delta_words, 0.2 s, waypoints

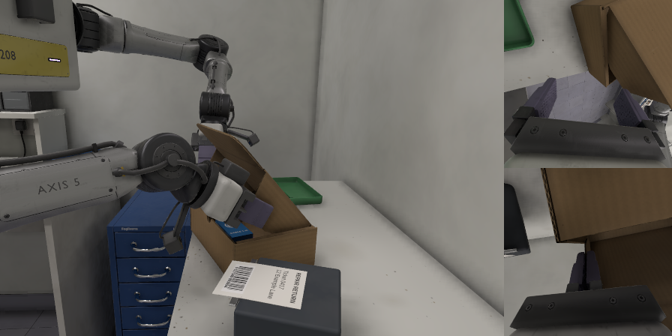R 16 191 480, 77 52 37, -42 -3 91, 3. L -93 196 739, -1 82 -57, -1 -57 -82, 94. Base. Camera 1084, 1 24 97, 100 -3 0

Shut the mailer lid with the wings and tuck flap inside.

R right 1 tipaway 0 open 1 L right 40 up 19 away 8 tipnear 2 B500500500
